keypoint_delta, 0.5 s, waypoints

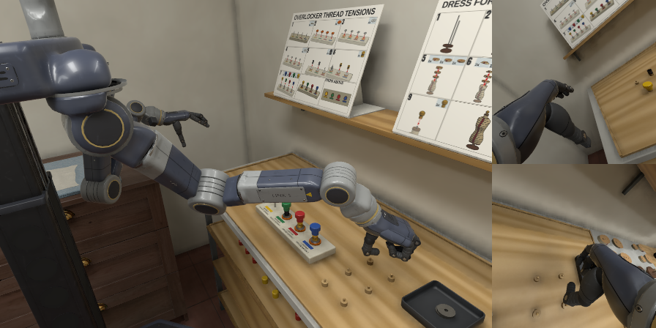R 278 506 572, 4 100 7, 99 -3 -11, 24, tips 16 20 107, 16 74 107, 7 44 74, -10 40 66, -21 39 60. L -231 388 1187, 45 87 21, -78 50 -37, 96, tips 15 12 123, 21 -106 124, 4 -106 125, -13 -107 122, -28 -104 102. Base. Camera 589, -3 41 91, 100 8 0

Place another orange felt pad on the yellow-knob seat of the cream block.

R374471654497499490487499517t500500500i500501501m500500500r500500499l500500500 L500500500500500501500500501
